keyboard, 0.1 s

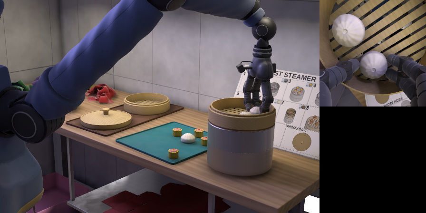R 327 437 1460, -1 100 0, -22 0 97, 50, tips 0 -37 177, 15 36 178, -15 36 178. Base. Camera 1455, 0 28 96, 100 0 0

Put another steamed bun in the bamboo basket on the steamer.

> a2 r7 w2 z3
